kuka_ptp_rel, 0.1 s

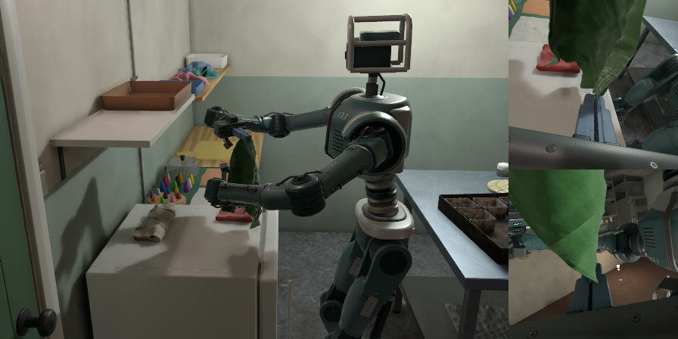R joints 71 26 -60 74 -31 92 -75, 425 -14 349, -64 76 -14, -76 -65 0, 2. L joints 72 53 -87 91 141 -65 -88, 435 120 171, -24 -83 -50, -96 27 0, 2. Torso joints 470. Base. Camera 291 1581 773, 6 -95 -32, -100 -7 0

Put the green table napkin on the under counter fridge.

R: PTP_REL {A1 -0.24, A2 0.77, A3 -0.13, A4 0.88, A5 -0.91, A6 -2.42, A7 0.40}
R: GRIP(0.3)
L: PTP_REL {A1 1.88, A2 0.59, A3 -0.33, A4 -0.22, A5 -1.32, A6 -1.20, A7 1.64}
L: GRIP(2.0)
